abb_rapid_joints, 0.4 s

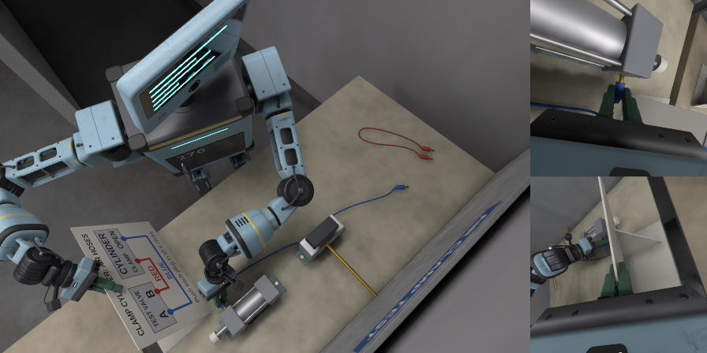R joints 93 94 -72 119 -63 51 8, 432 -362 237, 45 58 -68, 29 -82 -50, 3. L joints 83 -2 -81 78 38 -73 -76, 540 -128 57, 48 -23 -85, 31 -86 41, 14. Torso joints 471. Base. Camera 690 63 1134, -43 8 -90, 35 93 -8
T_ROB_R: MoveAbsJ [92.6,93.6,-72.0,118.6,-62.6,51.3,7.5], vmax, fine, tool0;
T_ROB_R: g_MoveTo 2.8;
T_ROB_L: MoveAbsJ [83.4,-1.7,-81.3,77.7,38.4,-73.4,-75.9], vmax, fine, tool0;
T_ROB_L: g_MoveTo 14.4;
Set_torso [471.4];
Set_base [0.0,0.0,0.0];

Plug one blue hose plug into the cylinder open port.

T_ROB_R: MoveAbsJ [92.6,93.5,-72.0,118.6,-62.8,51.3,7.7], vmax, fine, tool0;
T_ROB_R: g_MoveTo 0.5;
T_ROB_L: MoveAbsJ [83.5,-1.7,-81.1,76.6,38.8,-72.7,-76.8], vmax, fine, tool0;
T_ROB_L: g_MoveTo 0.0;
